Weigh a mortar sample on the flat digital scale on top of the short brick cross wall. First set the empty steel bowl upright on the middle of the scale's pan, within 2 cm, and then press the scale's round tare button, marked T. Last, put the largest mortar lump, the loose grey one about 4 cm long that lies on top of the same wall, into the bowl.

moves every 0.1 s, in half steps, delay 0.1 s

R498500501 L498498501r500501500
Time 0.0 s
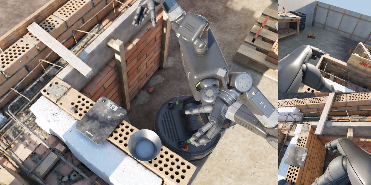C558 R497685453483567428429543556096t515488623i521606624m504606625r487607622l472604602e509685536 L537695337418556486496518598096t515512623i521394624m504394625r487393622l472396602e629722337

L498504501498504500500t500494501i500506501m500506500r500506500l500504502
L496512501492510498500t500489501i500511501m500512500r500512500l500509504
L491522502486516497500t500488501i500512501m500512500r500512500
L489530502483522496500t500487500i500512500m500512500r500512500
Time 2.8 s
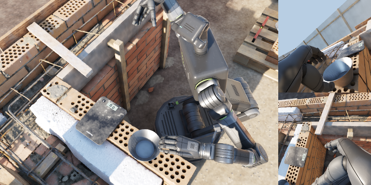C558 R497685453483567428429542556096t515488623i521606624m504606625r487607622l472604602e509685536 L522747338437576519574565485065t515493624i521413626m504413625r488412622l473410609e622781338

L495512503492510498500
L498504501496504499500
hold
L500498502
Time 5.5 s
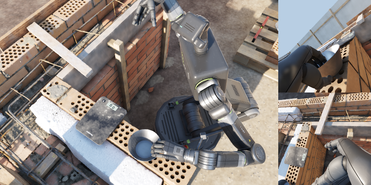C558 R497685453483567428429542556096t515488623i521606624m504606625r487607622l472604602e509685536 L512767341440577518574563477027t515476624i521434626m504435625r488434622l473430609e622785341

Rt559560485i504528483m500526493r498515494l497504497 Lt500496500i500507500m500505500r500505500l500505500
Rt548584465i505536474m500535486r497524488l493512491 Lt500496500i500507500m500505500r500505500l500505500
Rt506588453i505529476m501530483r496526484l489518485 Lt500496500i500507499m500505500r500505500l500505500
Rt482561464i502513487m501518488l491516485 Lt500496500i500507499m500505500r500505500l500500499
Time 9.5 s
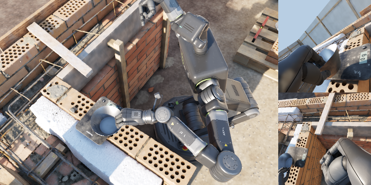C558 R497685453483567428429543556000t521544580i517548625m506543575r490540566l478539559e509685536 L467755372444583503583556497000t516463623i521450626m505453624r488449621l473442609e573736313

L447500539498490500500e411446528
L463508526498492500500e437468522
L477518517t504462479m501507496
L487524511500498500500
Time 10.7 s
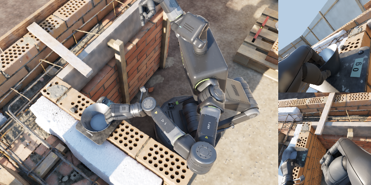C558 R497685453483567428429543556000t521544580i517548625m506543575r490540566l478539559e509685536 L455763380445583498583555503000t516463623i521450626m503453624r488449621l473442609e550727318

hold
L504496501
Lt503462479m502508495
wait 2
Lm500509494
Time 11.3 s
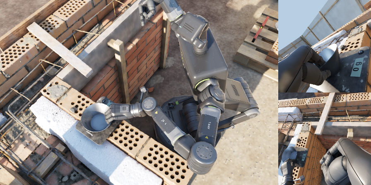C558 R497685453483567428429543556000t521544580i517548625m506543575r490540566l478539559e509685536 L455763380445583498583555503000t516463623i521450626m506453624r488449621l473442609e550727318

R500502500500498502500 Lt501476489i498515493m499507496r500502499
R495510497502494507500 Lt500496499i500503499m500501500r500501500
R488520491505488512500 Lt500501500i499499500m503499500r500499500l500499500
R479530485506484518500 Li497498500m502498500r500498500l500498500
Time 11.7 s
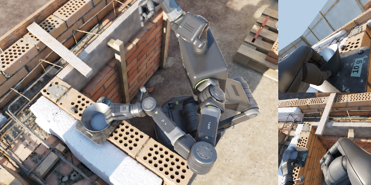C558 R496686453483567428427541555000t521544580i517548625m506543575r490540566l478539559e508686536 L455763380445583498583555503000t517464624i524450626m504453624r488449621l473442609e550727318

R474538479507480522500 Lt499501499i498498500m501497500r500497500l500497500
R471542476508476525500 Lt500501499i500498500m501497500r500497500l500497500
R469544476510474525500 Lt499506500i500489500m500490501r500492500l499493500
R469546476510474525500 Lt499512501i500483501m499486501r500488500l499488501
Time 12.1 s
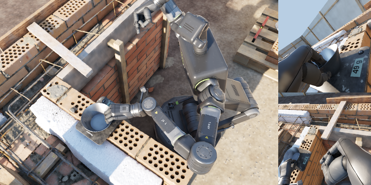C558 R491694448484569429415527546000t521544580i517548625m506543575r490540566l478539559e504690537 L455763380445583498583555502003t516466623i521447626m506450624r488446621l473439609e550727318

R471544475508476525500 L506492501t499513501i500483500m499486500r500490500l499486501
R471544475508476525500 L512478503t499508500m498487500r500489500l500491500
R471544475510474527500 L522456503t500502500i500496499l500498500
R471546476510474527500e479532509 L534434502t500499500
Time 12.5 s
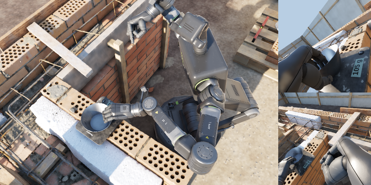C558 R484703443484571431405509531000t521544580i517548625m506543575r490540566l478539559e498697538 L456761380445583498583556502032t515478624i521430626m505434625r488434621l472425609e551726318

R469546476508476527500e481532510 L546424490
R469544476508476525500 L557426470
R469544476508474525500 L560440449
R469544474510474527500 L561458428
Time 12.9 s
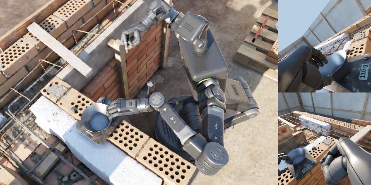C558 R478713438483573433402489514000t521544580i517548625m506543575r490540566l478539559e494703540 L464748378444583498583556502034t515477624i521429625m504429625r488429621l472426609e561725316

R469546474510474527500 L559470418
R471546475508476525500 L560476414
R471546476508476525500 L557476417
R469544476508476527500 L551478426
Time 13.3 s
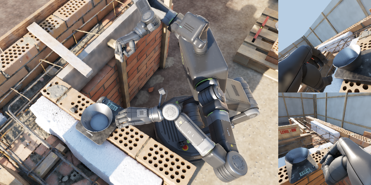C558 R471723432482574436404471494000t521544580i517548625m506543575r490540566l478539559e489712541 L476741361444583498583556503034t515477624i521429625m504429625r488429621l472426609e580739313

R469544476508474527500 L545478435
R469546476508474527500 L537482447
R468546478508476525500 L527488463
R469546476510476525500e488532497 L514492483
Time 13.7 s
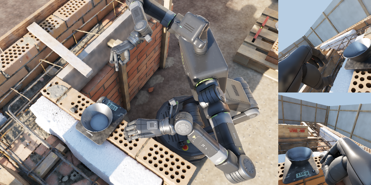C558 R464732426479575437414455475000t521544580i517548625m506543575r490540566l478539559e486721541 L485737347444583498583556503034t515477624i521429625m504429625r488429621l472426609e591750314

R469544476510476527500e490528500 L505496495
R471544476508474527500
R471544476508474525500
R469544476508474525500
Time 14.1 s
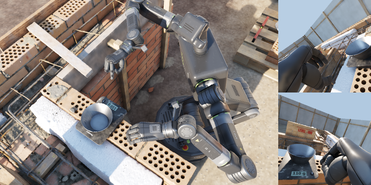C558 R458742421477575438429444458000t521544580i517548625m506543575r490540566l478539559e483727541 L487737345445583498583556503034t515477624i521429625m504429625r488429621l472426609e593752315

R469546476508476525500
R471544476508476525500
R473542477508476525500
R476538480507478522500
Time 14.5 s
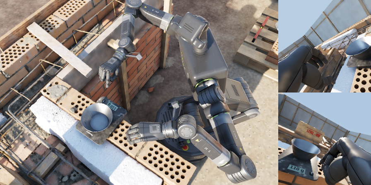C558 R451751416474575439448436443000t521544580i517548625m506543575r490540566l478539559e481733538 L487736345444583498583556503034t515477624i521429625m504429625r488429621l472426609e593752315

R479532485506482520500e491528486
R484524490504486515500e493526488
R489514493504490509500e494518490
R495508497501496504500e496508493
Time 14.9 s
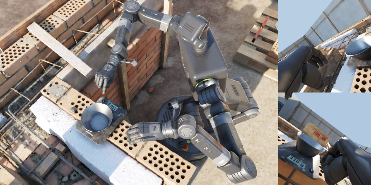C558 R446759412472574439466433434000t521544580i517548625m506543575r490540566l478539559e479737535 L487736345444583498583556502034t515477624i521429625m504429625r488429621l472426609e593752315

Re499502498
hold
hold
hold
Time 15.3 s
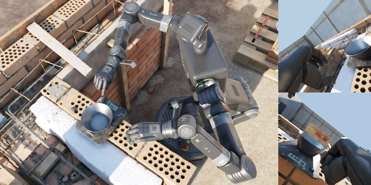C558 R445760411472574439469433433000t521544580i517548625m506543575r490540566l478539559e479738535 L487736345444583498583556503034t515477624i521429625m504429625r488429621l472426609e593752315

hold
R501496502
R503494503
hold
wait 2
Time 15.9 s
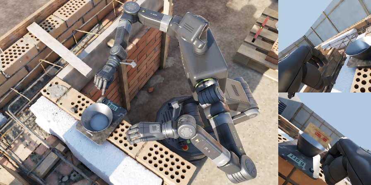C558 R445759411472574439468433433000t521544580i517548625m506543575r490540566l478539559e479738535 L487737345444583498583556503034t515477624i521429625m504429625r488429621l472426609e593752315

R498514493e495524488
R494530484e492546484
R494538484e492554482
R496530491e495544486
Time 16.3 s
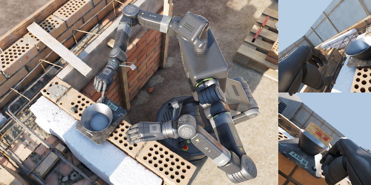C558 R444764409472574439468433433000t521544580i517548625m506543575r490540566l478539559e478742533 L487736345444583498583556503034t515477624i521429625m504429625r488429621l472426609e593752315

R501522496e498536493
R500520500e499532496
R502516500e501528496
R501516502e502526499
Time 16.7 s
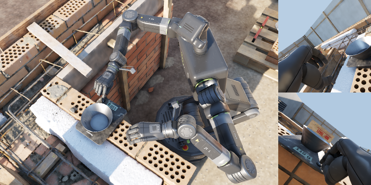C558 R444769408472574439468433433000t521544580i517548625m506543575r490540566l478539559e477750531 L487737345444583498583556503034t515477624i521429625m504429625r488429621l472426609e593752315

R501508502e500516498
R501502502i500499500e500506498
R500484502e499494498
R501464502i500498499e498476500
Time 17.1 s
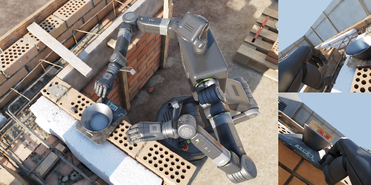C558 R444770408472574439469433433000t521544580i517549625m506543575r490540566l478539559e478753531 L487736345444583498583556502034t515477624i521429625m504429625r488429621l472426609e593752315

R505444512e500458508
R511432521
R514438528i500499500
R512450526
